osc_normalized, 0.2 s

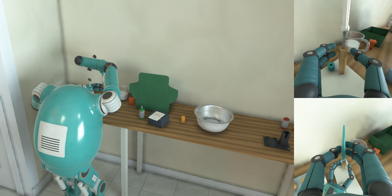R 609 109 278, 79 -35 -50, -40 -91 0, 4, tips 0 -9 144, 12 12 146, -12 11 146. L 611 110 110, 70 -69 -16, -70 -71 1, 36, tips 0 27 146, 12 -26 147, -12 -26 147. Base. Camera -1167 -846 1027, 85 27 -45, 32 -95 3

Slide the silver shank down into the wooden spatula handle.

[0.000, 0.000, 0.007, 0.000, 0.000, 0.000, 1.00, 0.000, -0.002, 0.009, 0.000, 0.000, 0.000, 0.000, -0.006, -0.007, -0.001, -0.003, -0.046, 0.045, 0.046, 0.001, 0.43, 0.000, 0.000, 0.000, 0.000, 0.000, 0.000, 0.000, 0.000, 0.000, 0.000, 0.000, 0.000]
